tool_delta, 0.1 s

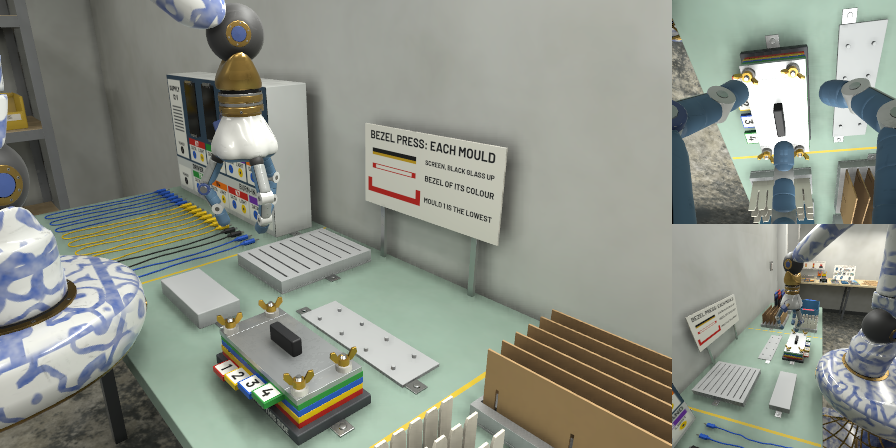R -132 253 709, 0 100 0, 100 0 4, 59, tips 0 -38 147, 33 19 147, -32 18 146. Base. Camera 473, -1 35 94, 100 2 0

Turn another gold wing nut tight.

R501499495501500500501t500501500m500500500 B500500500
